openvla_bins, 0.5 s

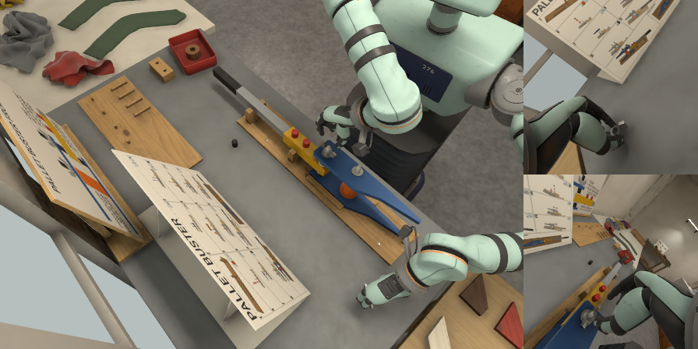R 150 -80 775, 0 49 87, -70 -62 36, 21, tips 13 16 104, 12 62 105, 5 36 62. L 231 262 757, 1 49 87, 88 -42 22, 5, tips 13 -28 104, 13 -54 105, 5 -37 60. Base. Camera 1669, -1 -49 -87

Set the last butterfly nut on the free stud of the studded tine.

66 103 141 127 101 79 47 128 131 128 129 126 128 128 128 128 126 80 59 128 129 129 0 128 128 128 128 129 128 128 128 125 128 128 128
